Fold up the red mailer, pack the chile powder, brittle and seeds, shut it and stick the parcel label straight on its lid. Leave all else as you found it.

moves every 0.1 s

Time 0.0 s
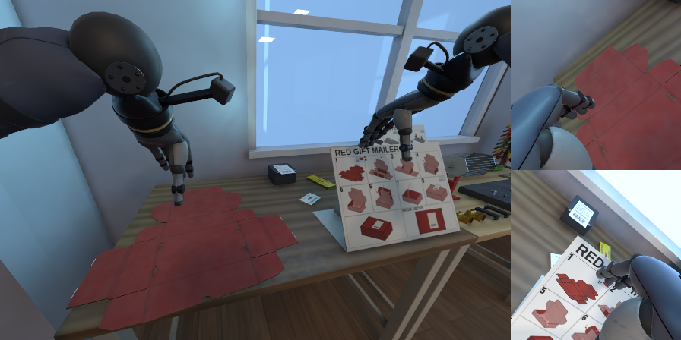C522 R576525351500600500478500598096t515488623i521606624m504606625r487607622l472604602e615510263 L462537326500600500522500402096t515512623i521394624m504394625r487393622l472396602e397513269 E487522

hold
R500498500 L500499500
R500495500e500495500 L500495500e500495500
R500490500e500490500 L500490499e500490500
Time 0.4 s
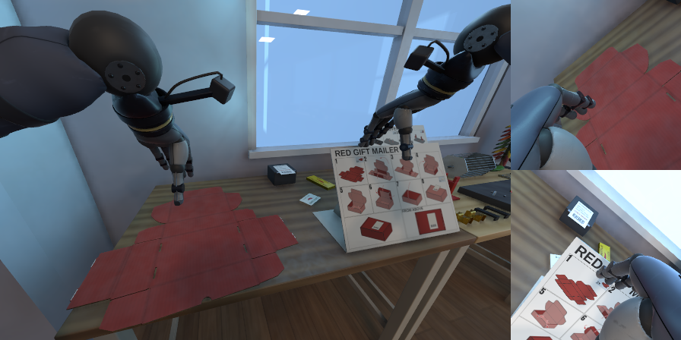C522 R576525351500600500478500598096t515488623i521606624m504606625r487607622l472604602e615511262 L462537326500600500522500402096t515512623i521394624m504394625r487393622l472396602e397513269 E487522

R500486499e501486500 L500485499e500485500
R500482499e500482500 L500482500e500482500
R500478500e499479500 L500478500e501479500
R500473500e497476501 L500474500e501478500
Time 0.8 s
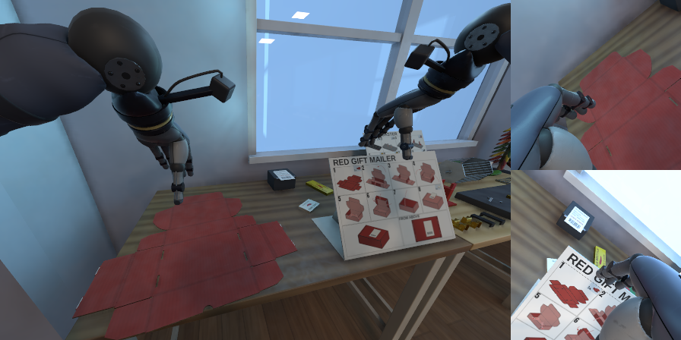C522 R576524351500600500478500598096t515488623i521606624m504606625r487607622l472604602e615511263 L462536326500600500522500402096t515512623i521394624m504394625r487393622l472396602e397514269 E487522

R499474500e498477501 L500474500e501478500
R499478500e500479500 L500478500e500479500
R500481500e501480500 L500480500e499479500
R501480500e501479499 L500480500e499479500
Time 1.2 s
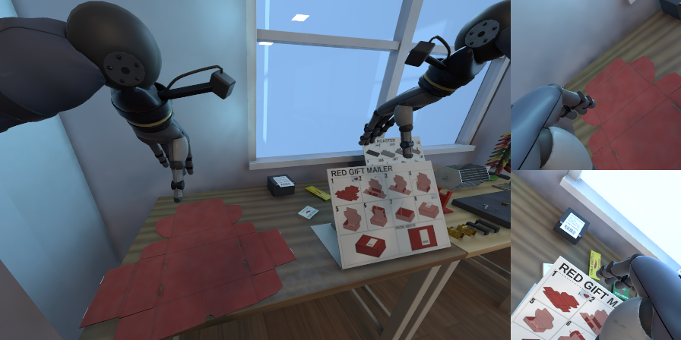C522 R576523351500600500478500598096t515488623i521606624m504606625r487607622l472604602e614510263 L462535326500600500522500402096t515512623i521394624m504394625r487393622l472396602e398512269 E487522

R500479500e500478500 L499479500e499479500
R499478499e500478500 L499478499e500479499
R499479499e500480500 L500479500e500479500
R500479500e500479500 L500479500e500479500
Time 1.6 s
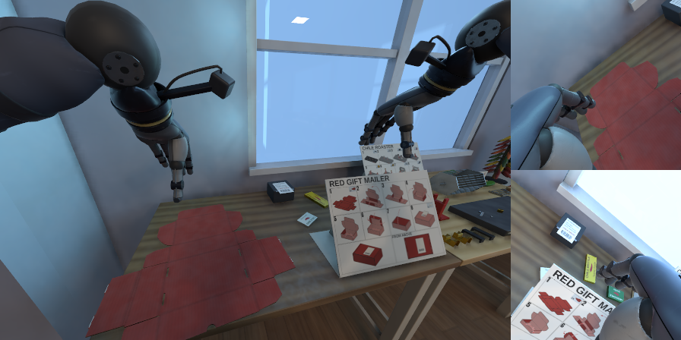C522 R576523350500600500478500598096t515488623i521606624m504606625r487607622l472604602e614511263 L462535326500600500522500402096t515512623i521394624m504394625r487393622l472396602e398513269 E487522

R501478500e500478500 L500478500e500479500
R500479500e500479500 L500479500e500479500
R500479500e500479500 L500480500e500479500
R500480500e501480500 L500480500e500479500
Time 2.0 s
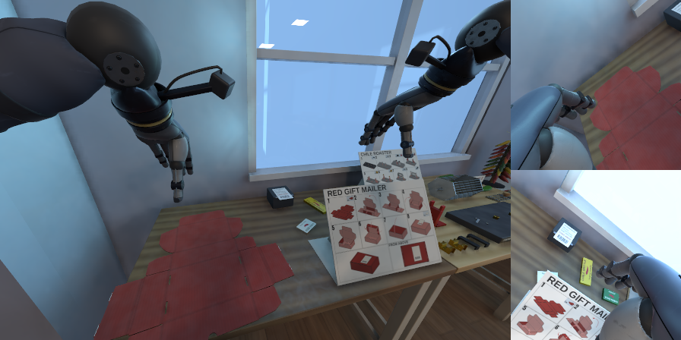C522 R576523351500600500478500598096t515488623i521606624m504606625r487607622l472604602e614511263 L462535326500600500522500402096t515512623i521394624m504394625r487393622l472396602e398513269 E487522

R500479500e500479500 L500479500e500479500
R500479500e500479500 L500479499e500480500
R500479500e500479500 L500480499e500480500
R500479500e500479500 L499479500e500479500
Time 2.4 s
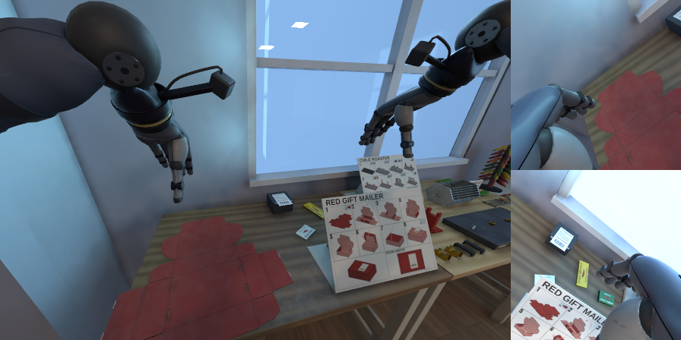C522 R576523351500600500478500598096t515488623i521606624m504606625r487607622l472604602e614511263 L462535326500600500522500402096t515512623i521394624m504394625r487393622l472396602e398513269 E487522

R500479500e500479500 L499479500e500479500
R500480500e500480500 L500479500e500479500
R499480499e500480500 L500480500e500479500
R500480499e501480500 L500480500e500479500
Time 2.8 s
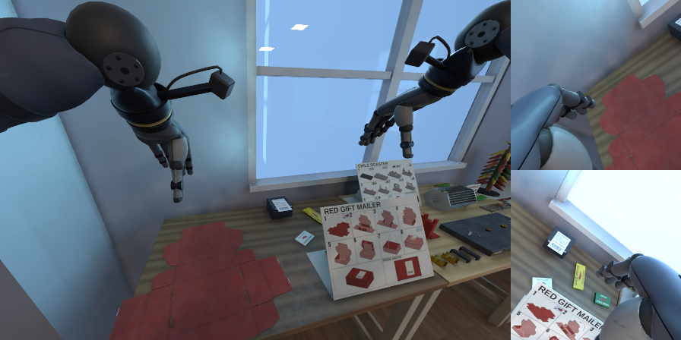C522 R576523351500600500478500598096t515488623i521606624m504606625r487607622l472604602e614511263 L462535326500600500522500402096t515512623i521394624m504394625r487393622l472396602e397513269 E487522

R500481500e501480500 L500481500e499480500
R500484500e502482500 L500484500e499481501
R500488500e502486500 L500489500e498485500
R500493500e501492500 L500494500e499492500
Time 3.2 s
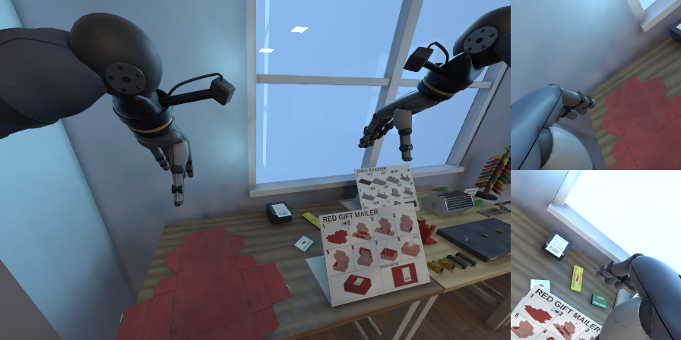C522 R576525351500600500478500598096t515488623i521606624m504606625r487607622l472604602e615511263 L462537326500600500522500402096t515512623i521394624m504394625r487393622l472396602e397513269 E487522

hold
hold
E500501
L500498499 E509514
E525541
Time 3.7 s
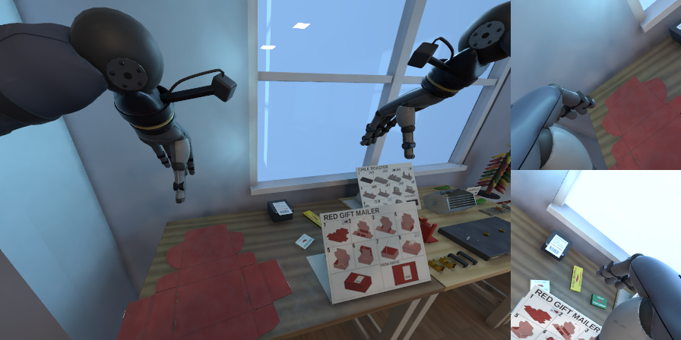C524 R579524349500600500480500598096t515488623i521606624m504606625r487607622l472604602e616510261 L464536327500600500520500402096t515512623i521394624m504394625r487393622l472396602e398512271 E488524

E544573
L500500500 E556595
E558597
E547578
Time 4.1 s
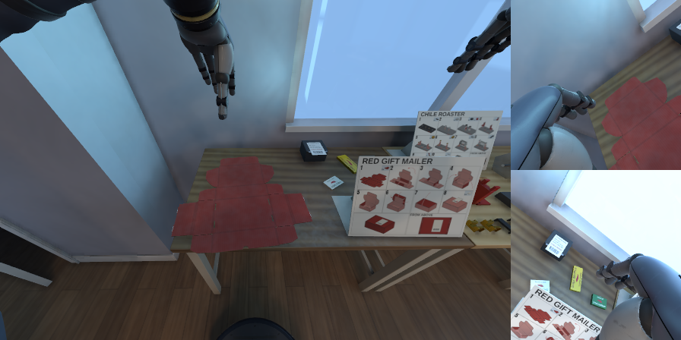C543 R601517334500600500499500600096t515488623i521606624m504606625r487607622l472604602e620502240 L484529335500600500501500400096t515512623i521394624m504394625r487393622l472396602e409505293 E499543

hold
hold
hold
hold
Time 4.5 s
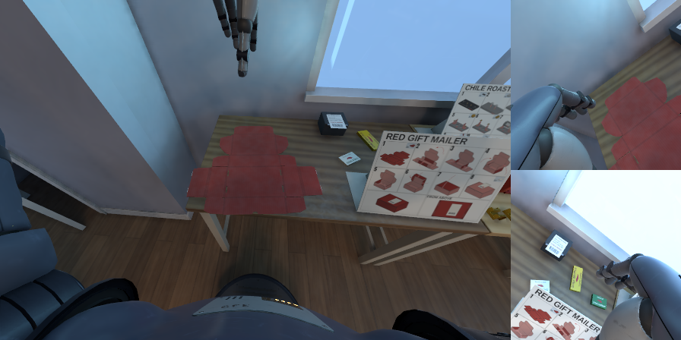C552 R611514326500600500509500600096t515488623i521606624m504606625r487607622l472604602e621499230 L495525338500600500491500400096t515512623i521394624m504394625r487393622l472396602e415502304 E505552

hold
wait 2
B497500497
B487500484
B473501466
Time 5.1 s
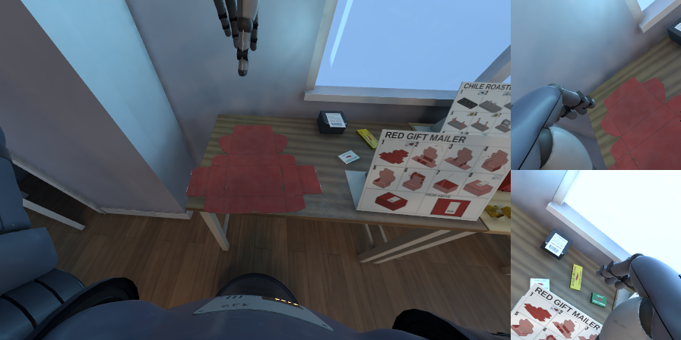C552 R611514326500600499509501600096t515488623i521606624m504606625r487607622l472604602e621499229 L495526338500600499491499400096t515512623i521394624m504394625r487393622l472396602e416501303 E505552

R501498493 B462502452
R503497489 L503496490 B459502449
B464501457
B477501474
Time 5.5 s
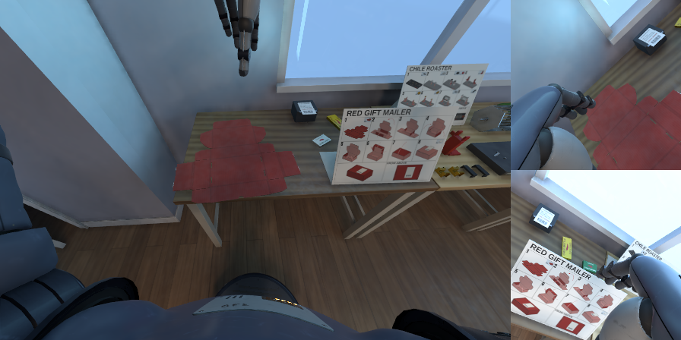C552 R611513326500600501509499600096t515488623i521606624m504606625r487607622l472604602e620500233 L495525338500600501491501400096t515512623i521394624m504394625r487393622l472396602e415502306 E505552

R495502509
R495503512 L495504512
R498502509
hold
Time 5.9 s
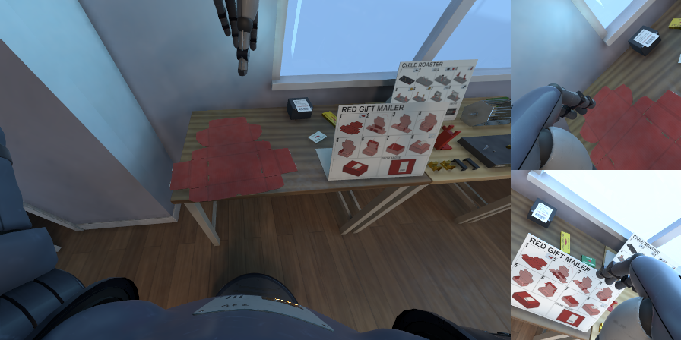C552 R611514326500600500509500600096t515488623i521606624m504606625r487607622l472604602e621499229 L495526338500600499491499400096t515512623i521394624m504394625r487393622l472396602e416501303 E505552

L502497493
hold
hold
hold
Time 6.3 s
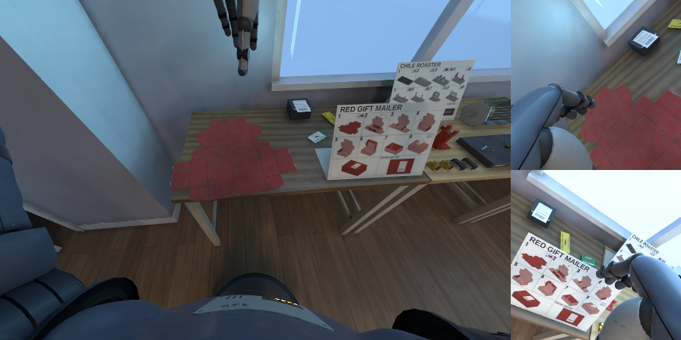C552 R611513326500600500509500600096t515488623i521606624m504606625r487607622l472604602e620499231 L495525338500600500491500400096t515512623i521394624m504394625r487393622l472396602e415502305 E505552

hold
hold
hold
R503502498500501500500
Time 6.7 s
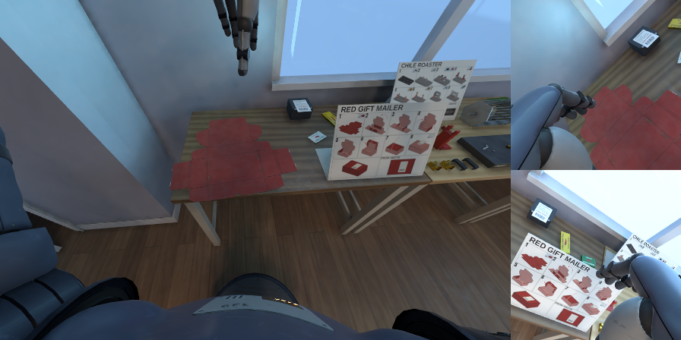C552 R611514326500600500509500600096t515488623i521606624m504606625r487607622l472604602e621499230 L495525338500600500491500400096t515512623i521394624m504394625r487393622l472396602e415502304 E505552

R508507498500502500500
R514514497499503501500
R519521494499504501500
R523527492499505501500
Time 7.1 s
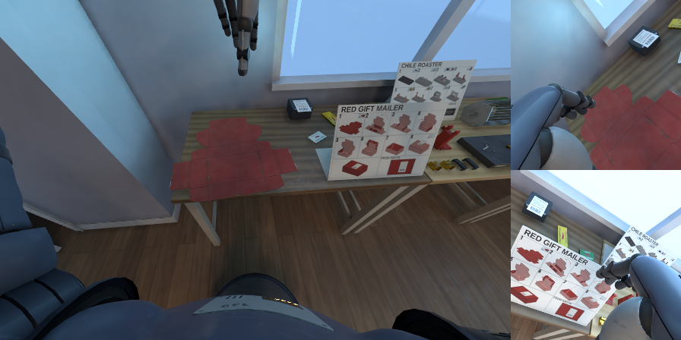C552 R617519324499600499514501599096t515488623i521606624m504606625r487607622l472604602e624504228 L495525338500600500491500400096t515512623i521394624m504394625r487393622l472396602e416502304 E505552

R525533492498505502500
R525540492498505502500
R522547494498505502500
R517553496497504502500
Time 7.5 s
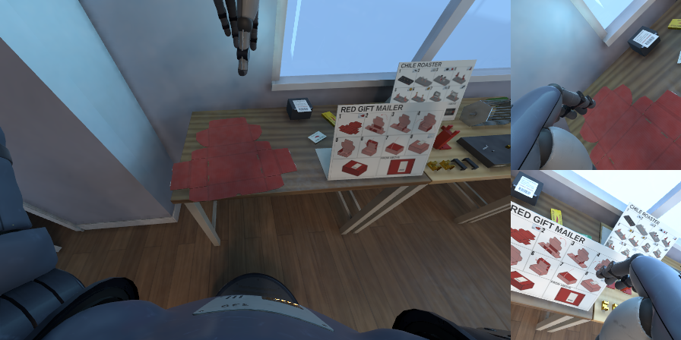C552 R627536321496600497521504598096t515488623i521606624m504606625r487607622l472604602e631517225 L495525338500600500491500400096t515512623i521394624m504394625r487393622l472396602e415502304 E505552

R510558498497503502500
R501561502498502503500
R491561507498499503500
R479560511499497502500e506554515
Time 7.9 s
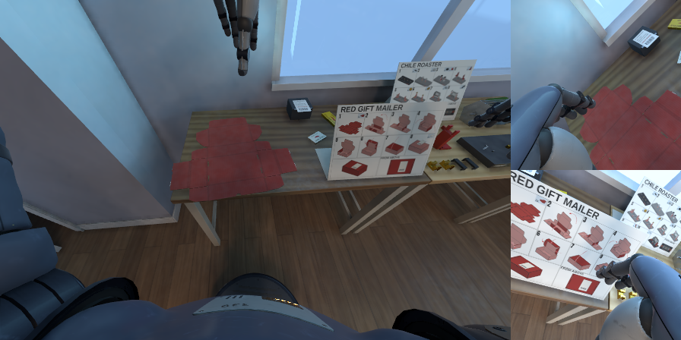C552 R627562322491599494523508597096t515488623i521606624m504606625r487607622l472604602e636538226 L495525338500600500491500400096t515512623i521394624m504394625r487393622l472396602e415502304 E505552

R467557516500495501500e504558518
R455554519501493501500e498557525
R445547520502492501500e493553530
R438546517500492501500e488550534
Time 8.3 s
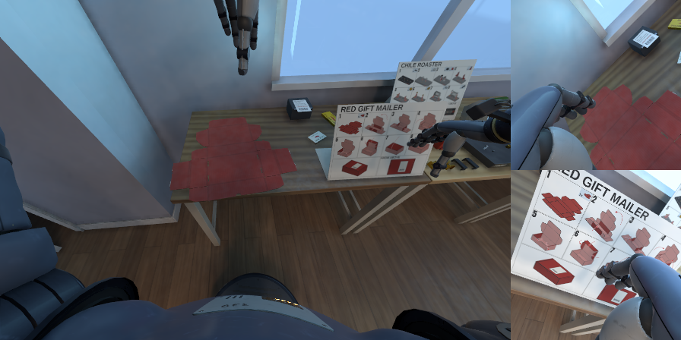C552 R609585329490599494514507599096t515488623i521606624m504606625r487607622l472604602e636563236 L495525338500600500491500400096t515512623i521394624m504394625r487393622l472396602e415501304 E505552

R433541515499492499500
R430535512499493498500
R428527508501493498500
R428519505503492498500e474528539
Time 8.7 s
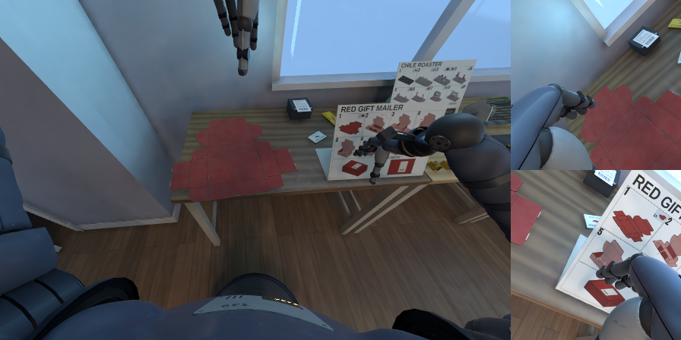C552 R580601335493599492503508600096t515488623i521606624m504606625r487607622l472604602e627581253 L495525338500600500491500400096t515512623i521394624m504394625r487393622l472396602e415501304 E505552

R430511503504492497500e473522539
R433504500505493497500e472518538
R438498497507493498500e472515534
R444495495507493499500e473511530
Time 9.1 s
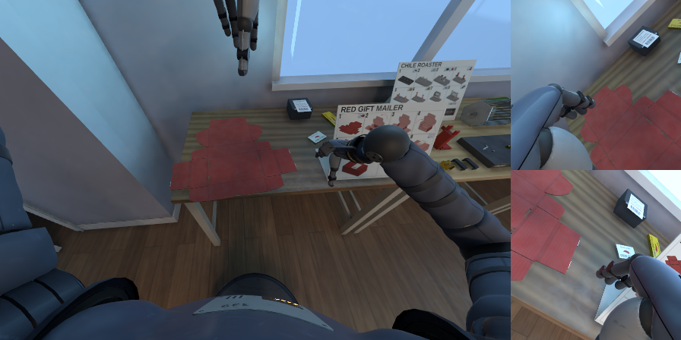C552 R551603336498600500492500600096t515488623i521606624m504606625r487607622l472604602e615589270 L495525338500600500491500400096t515512623i521394624m504394625r487393622l472396602e416502304 E505552

R452493494507494500500e475507526
R459492494506495500500e478505522
R467493494506496500500e482503518
R475494495505496500500
